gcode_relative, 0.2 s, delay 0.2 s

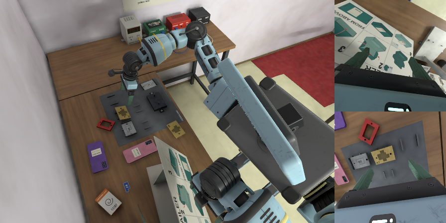R 395 -621 107, 27 -5 -96, -18 -98 0, 98. L 433 22 267, 0 0 -100, 0 100 0, 110. Base. Camera 649 112 984, -34 -49 -80, -84 55 2

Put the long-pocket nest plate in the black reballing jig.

M100 (base) 1.1 0.1 0.3
